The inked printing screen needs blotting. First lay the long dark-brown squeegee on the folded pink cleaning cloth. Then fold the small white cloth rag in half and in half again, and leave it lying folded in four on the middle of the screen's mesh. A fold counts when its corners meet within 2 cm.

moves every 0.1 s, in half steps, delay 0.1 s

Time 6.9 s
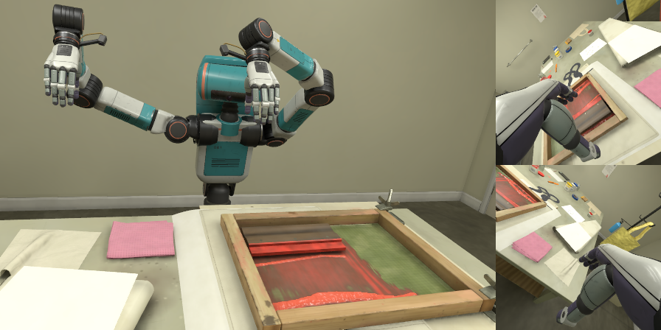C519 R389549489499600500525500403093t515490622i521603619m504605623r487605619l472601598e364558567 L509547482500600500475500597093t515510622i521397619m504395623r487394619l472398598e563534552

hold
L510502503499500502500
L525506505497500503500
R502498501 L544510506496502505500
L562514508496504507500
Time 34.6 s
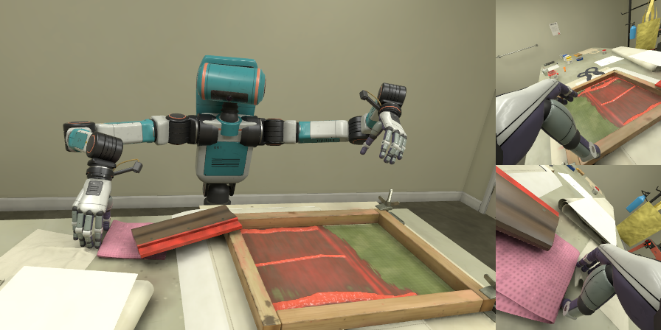C519 R422624445500600500506500400067t515506622i521589623m504588623r487589620l473589604e372591536 L597569494461589477484517597093t515510622i521397619m504395623r487394619l472398598e620576597

hold
hold
R500500500i500499500
hold
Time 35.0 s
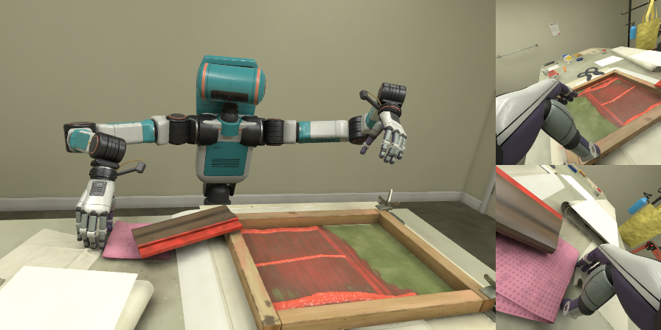C519 R423624445500600500506500400067t515507622i522589623m504588623r487589620l473589604e373591535 L597569494461589477484517597093t515510622i521397619m504395623r487394619l472398598e620576597

hold
Rt501500500
R499492502t501503500i500497500m500497500r500497500l500497501
R496478502t501513500i499492501m500496500r500494500l500494502
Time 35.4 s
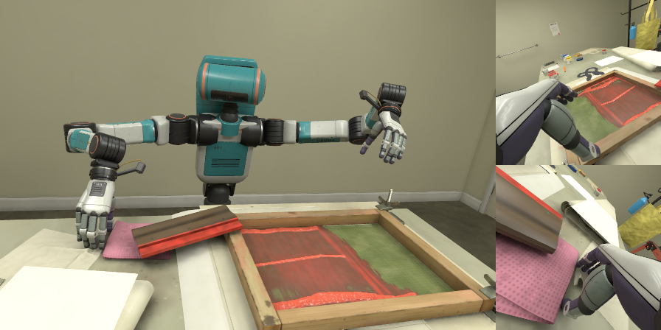C519 R423624445500600500506500400065t515507622i522588623m504588623r487588620l473589604e373591535 L597569494461589477484517597093t515510622i521397619m504395623r487394619l472398598e620576597

R497466503t502527496i499484500m500492499r500494500
R499460504t502533492i499481499m500491498r500495500l500496501
R506462508496498499500t499490500i500506499m500501500r500502500l500502499
R509476511493496496500t499481503i500510500m500503501r500501500l500502500
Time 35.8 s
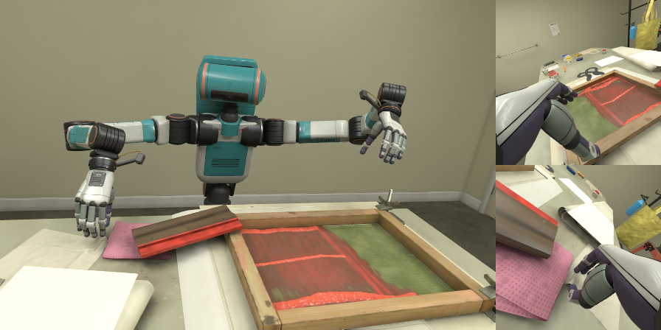C519 R424616446501600499507499400028t516533618i521572623m504580622r487582620l473583606e373589535 L597569494461589477484517597093t515510622i521397619m504395623r487394619l472398598e620576597

R505490507t499477504i500513500m500505501r500503500l500503499
Rl500501500
Rl500501500
R503498503498500499500
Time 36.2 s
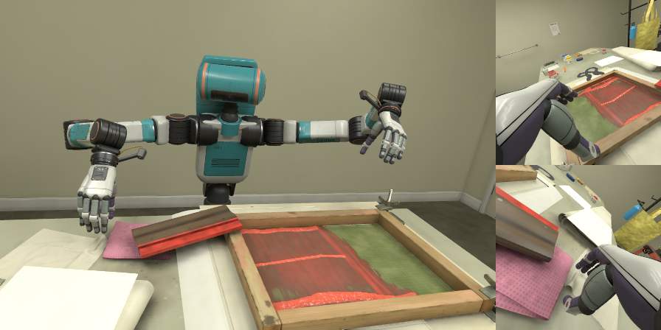C519 R424615447502600497508497400059t515511622i521585623m504585623r487585620l473586605e372589536 L597569494461589477484517597093t515510622i521397619m504395623r487394619l472398598e620576597

R509496508494498498500
R515494513490494497500
R524490521484490497500
R532486527478488495500
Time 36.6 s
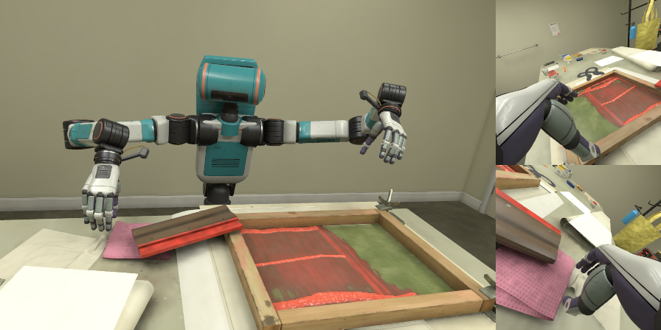C519 R428614449504599489512489401059t515511622i521585623m504585623r487585620l473586605e370589539 L597569494461589477484517597093t515510622i521397619m504395623r487394619l472398598e620576597

R540484534475486492500
R545484536474484491500
R547484535472484489500
R548486536469482490500
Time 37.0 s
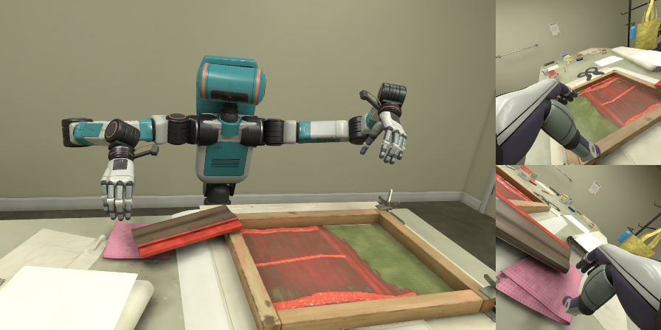C519 R438610456513595471522468408059t515510622i521585623m504585623r487585620l473586605e365590546 L597569494461589478484517597093t515510622i521397619m504395623r487394619l472398598e620576597

R548488533469482490500
R549496529471484488500 L500500500
R552504526472490484500 L498500499
R556510524472496481500
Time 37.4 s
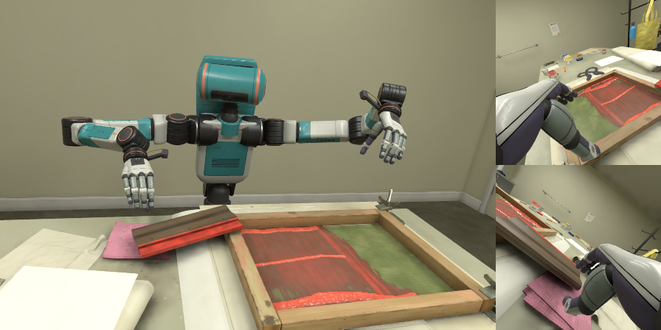C519 R449609462526584452527446420059t515510622i521585623m504585623r487585620l473586605e363591551 L597569494461589478484517597093t515510622i521397619m504395623r487394619l472398598e620576597

R561516518473498479500
R559520514474496478500
R552518510477496480500
R543514508480498486500 L500498503
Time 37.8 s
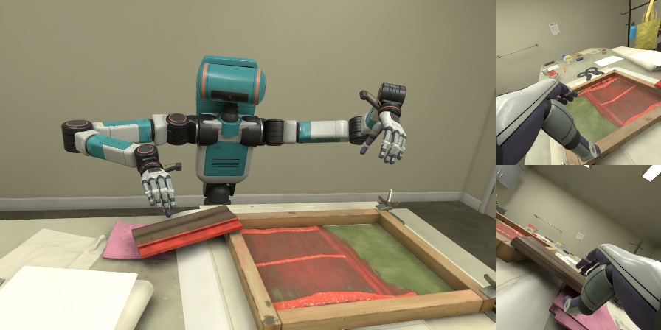C519 R462612465539568438520428433059t515510622i521585623m504585623r487585620l473586605e365596547 L597569494461589477484517597093t515510622i521397619m504395623r487394619l472398598e620576597

R532508506485500490500
R520504504491498492500
R509502502e502498494
R502500501498500499500
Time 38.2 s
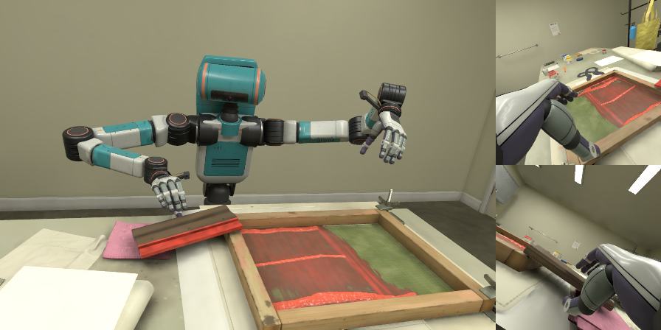C519 R468614465543561434516423439059t515510622i521585623m504585623r487585620l473586605e367599544 L597569494461589477484517597093t515510622i521397619m504395623r487394619l472398598e620576597

hold
L500498500
R501498496
R507498485
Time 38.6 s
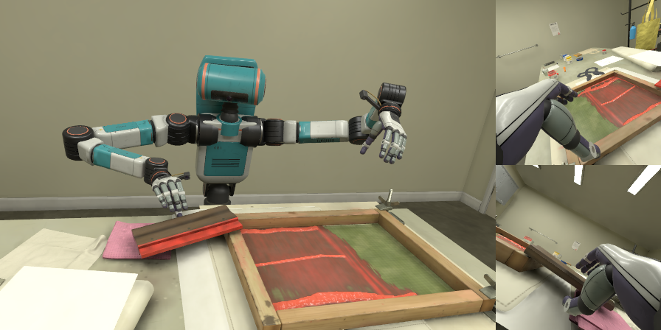C519 R468614465543561434515422439059t515510622i521585623m504585623r487585620l473586605e367599544 L597569494461589477484517597093t515510622i521397619m504395623r487394619l472398598e620576597

R512500474
R515500468
R516498466
R516498466
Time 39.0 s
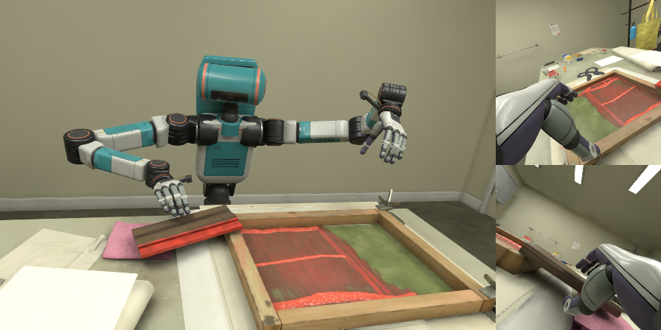C519 R471614458543561434516423439059t515510622i521585623m504585623r487585620l473586605e371601538 L597569494461589477484517597093t515510622i521397619m504395623r487394619l472398598e620576596

R515498468
R515498470
R514500475t500503500i500497500m500498500r500498500l500498501
R507502485t500505500i500495500m500495500r500496500l500496501
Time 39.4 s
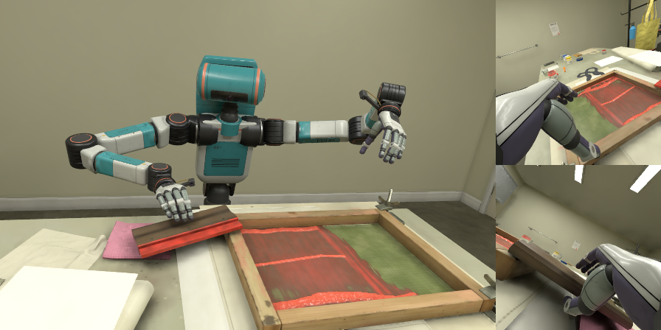C519 R474614452543561434516423439059t515511622i521585623m504584623r487585620l473586605e375603534 L597569494461589477484517597093t515510622i521397619m504395623r487394619l472398598e620576597

Ri500495500r500495500l500496501
R500500500i500495500m500495500r500495500l500496501
Ri500495500m500495500r500495500
R499500502t500501500i501495500m500495500r500495500l500498501 L499500502
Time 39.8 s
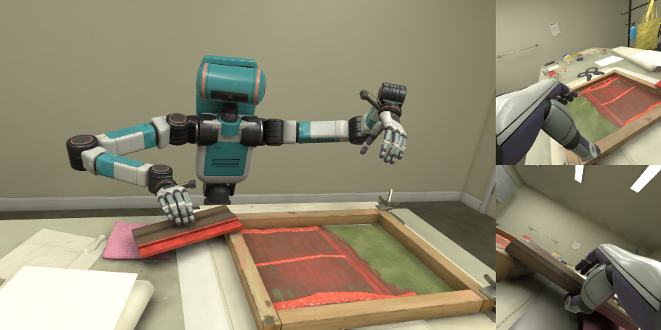C519 R474614451543561434516422439048t515515622i520578623m504578623r487579620l473581606e375603533 L597569494461589477484517597093t515510622i521397619m504395623r487394619l472398598e620576596

Rt500502500i501495500m500495500r500495500l500496501
Rt500503500i500495500m500495500r500494500l500496501
Rt500504500i500495500m500495500r500494500l500495501
Ri500495500m500495500r500494500l500495501
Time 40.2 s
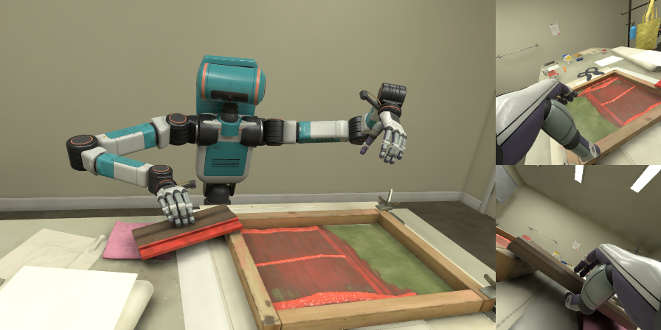C519 R474614451543561434516422439039t515517622i521572623m504572623r487572620l473577607e375603533 L597569494461589477484517597093t515510622i521397619m504395623r487394619l472398598e620576597

Rt500499500i500495500m500495500r500494500l500495500
Ri500495500m500498500r500494500l500495500
Rt500509498i500497499l500494500
Rt500512498r500498500l500495500
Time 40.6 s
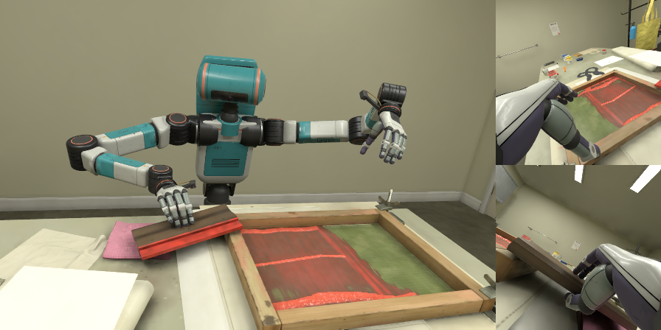C519 R474614451543561433515422439036t515517622i521568623m504569623r487565620l473570608e375603533 L597569494461589477484517597093t515510622i521397619m504395623r487394619l472398598e620576597

Rt500512498i500498499m500498499r500498500l500495500
Ri500496500m500496499r500496499
R499502502i500495499r501495498
Rt501507499i499493499m500495499r501494498l500499500
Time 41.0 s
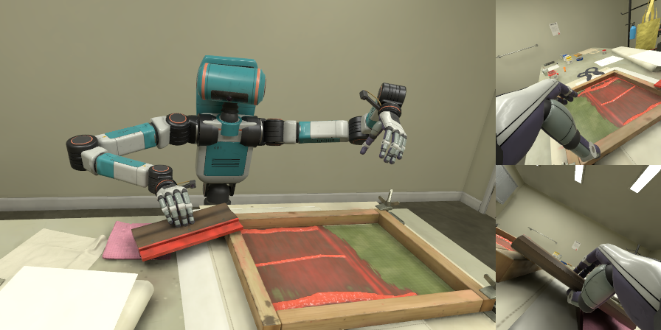C519 R474614451543561433515422439028t515524621i521567623m504568623r487564620l473565608e375603533 L597569494461589477484517597093t515510622i521397619m504395623r487394619l472398598e620576597

Rt501509499i499492499m500495499l500498500
Rt501510498r500496499
Rt501512497i500491498m500494498l500498500
R503498497t501513497i500489498m500493498l500498500
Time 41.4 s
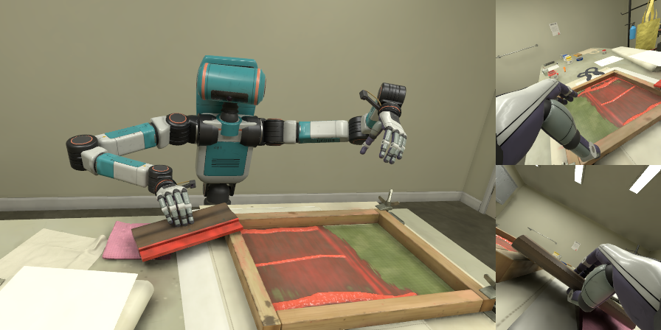C519 R474614451543560433515422440025t516526621i521566623m504566623r488564619l473563608e375603534 L597569494461589477484517597093t515510622i521397619m504395623r487394619l472398598e620576597

R504492495504500501500t501513497r500495499
R502490494t501513496i500488497m500493498
R502490494t501513496i499487497m500493498r501495498l500498500
R502488494t501515496m500493498r501495498
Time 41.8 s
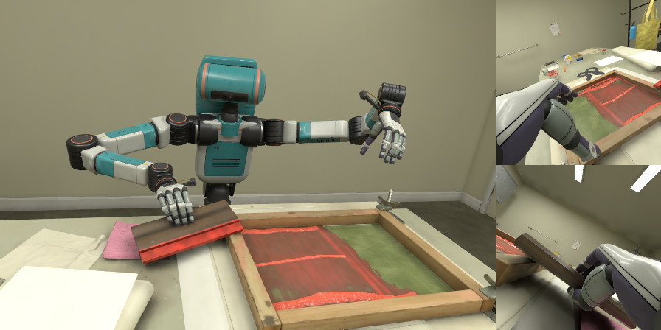C519 R474612450543561434516423438018t516529621i521562623m504563622r487561619l473561608e376602533 L597569494461589477484517597093t515510622i521397619m504395623r487394619l472398598e620576597

R502486494t501516495i499488497
R502484494t501518494i500488496r500498500l500499500
R502484494t501520493i500486496m500493498l500498500
R502482494
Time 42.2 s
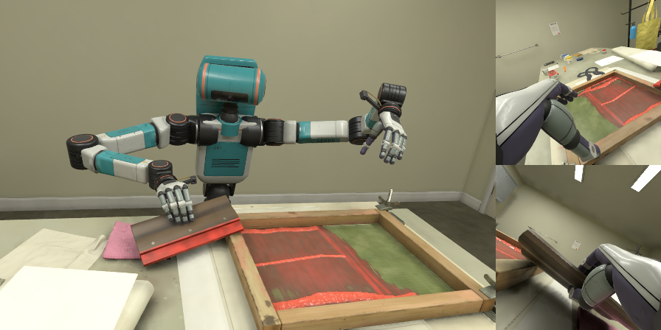C519 R475609448543562434516423438014t515531621i521560622m504560621r488559618l473560608e376601531 L597569494461589477483517597093t515510622i521397619m504395623r487394619l472398598e620576597

R502484491t502522492i500487496r500498499
R499484492t502524491i499485495m501493498r500499500l500498500
R498480493t503525490i499483495m501492498l499498500
R500480494t503527488i499483494l500497500
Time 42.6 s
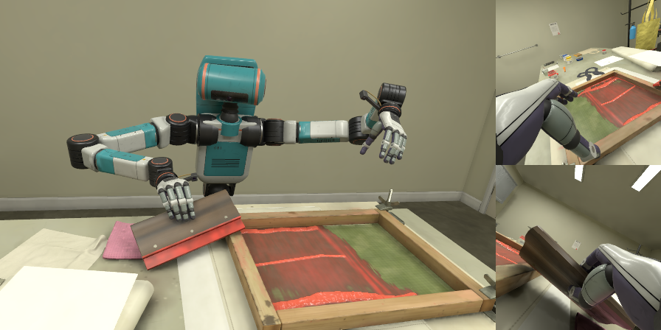C519 R475606446543562434516423438012t516532621i520559622m504558622r488558618l473558608e377600530 L597569494461589478484517597093t515510622i521397619m504395623r487394619l472398598e620576596

R500480497
R498480499t503529487i500483494m500493497r500499500
R497480500t503530485i500482493l500498500
R499486502t503531485i499481493m500492496r500498500e501490498 L500498503
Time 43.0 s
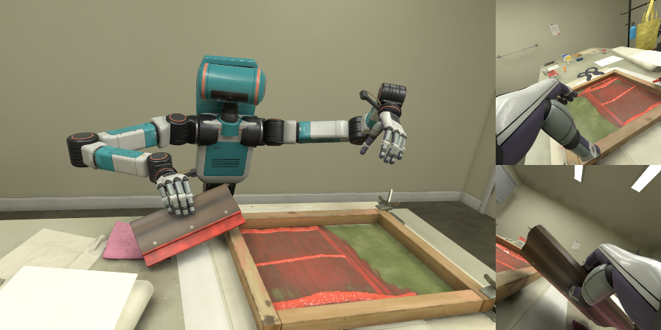C519 R475602446543562434516423438012t516531622i523558622m504557622r488558618l473556607e377599530 L597569494461589477484517597093t515510622i521397619m504395623r487394619l472398598e620576596

Rt502533484e501490498
hold
Rr500498499l500499500
hold
hold
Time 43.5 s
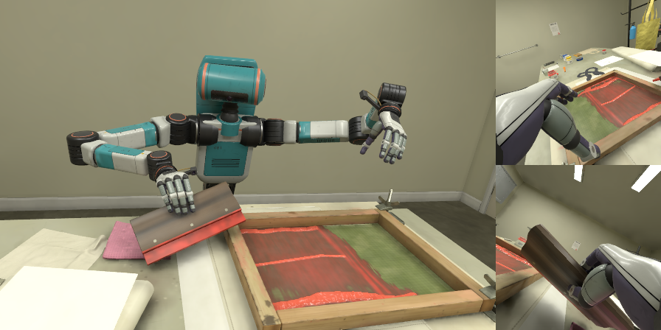C519 R475602446543562434516423438011t517531622i522558622m503557622r488556618l472556607e377598530 L597569494461589477484517597093t515510622i521397619m504395623r487394619l472398598e620576597

hold
R499496502
hold
hold
hold
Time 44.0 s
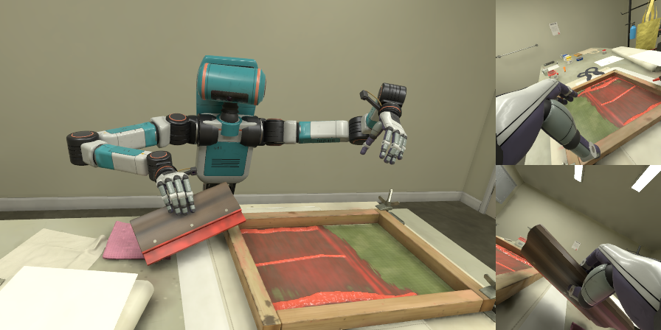C519 R475602445543562434516423438011t517531622i522558622m503557622r488556618l472556607e377598530 L597569494461589478484517597093t515510622i521397619m504395623r487394619l472398598e620576597

hold
R492494501500502506500
R482490500500506513500
R472486502498510517500
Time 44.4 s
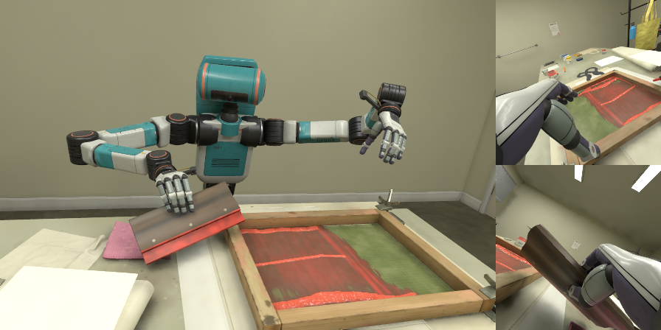C519 R473601445540563434517424438011t517531622i522558622m503557622r488556618l472556607e377596531 L597569494461589477484517597093t515510622i521397619m504395623r487394619l472398598e620576597

R463486503500512521500t500532484m501493497l501499500
R456488505502512523500
R451494505502514523500
R449500507503514518500
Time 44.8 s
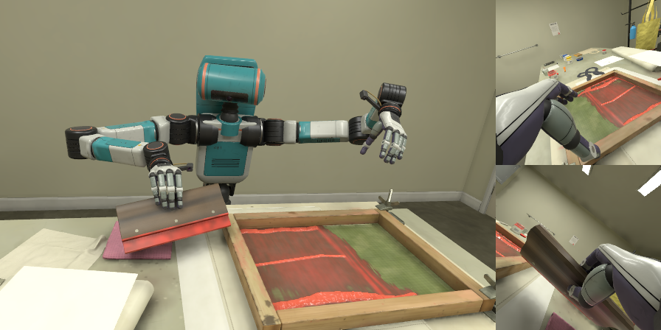C519 R464600446524569431523427435011t516531622i522558622m504557622r488557618l473556607e374593533 L597569494461589477484517597093t515510622i521397619m504395623r487394619l472398598e620576597

R453504509503514515500
R457506510502512513500
R464508508504510511500
R474508506502508510500
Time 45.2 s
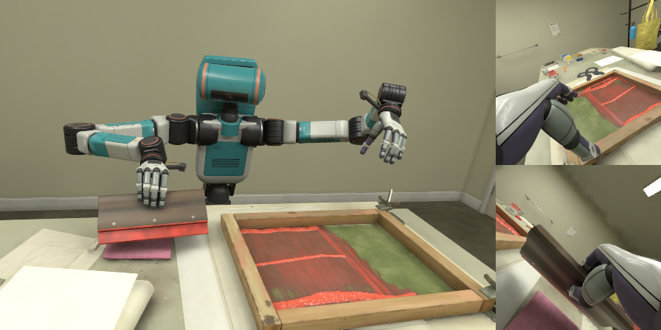C519 R454601447509572431524431431011t516531622i522558622m504557622r488557618l473556607e371592538 L597569494461589478484517597093t515510622i521397619m504395623r487394619l472398598e620576597

R482510506500506506500
R489512504500504503500
R495514503
R499516502
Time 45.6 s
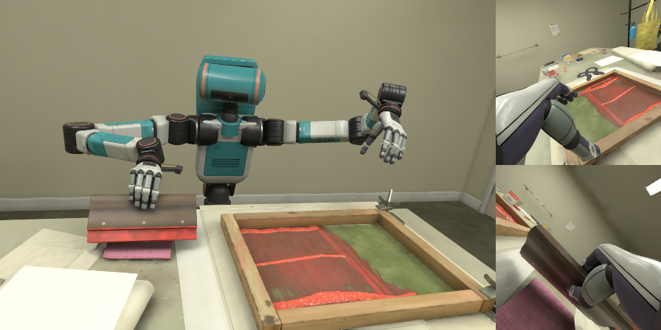C519 R450604448503573432524433430011t516531622i522558622m504557622r488557618l473556607e370592539 L597569494461589477484517597093t515510622i521397619m504395623r487394619l472398598e620576597

R499514502
R499506502
hold
L500498503
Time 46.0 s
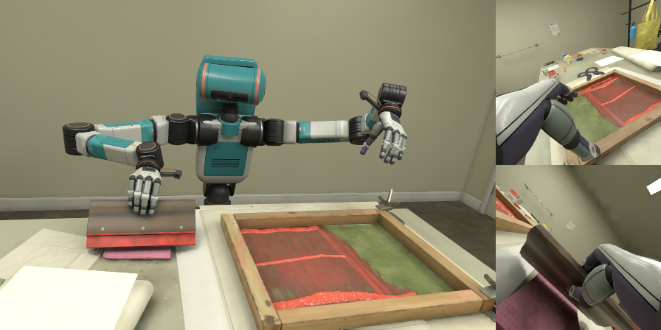C519 R450607448504573432524433430011t516531622i522558622m504557622r488557618l473556607e370593539 L597569494461589477484517597093t515510622i521397619m504395623r487394619l472398598e620576597

R502498501
R500498500t500532484r501497499
hold
L499498502
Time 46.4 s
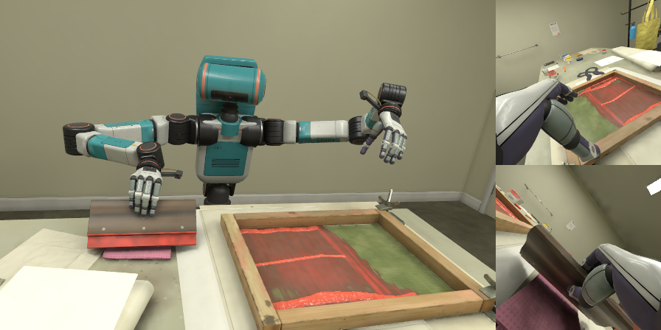C519 R450607448503573432524433430011t516531622i522558622m504557622r488556618l473556607e370593539 L597569494461589478484517597093t515510622i521397619m504395623r487394619l472398598e620576597

R500500503
R500504503
R500508506501500498500t499517494i498490497m501497499r500499499 L502498504
R498510511504502498500t500501500i500501500m500501500r499500500l500501500
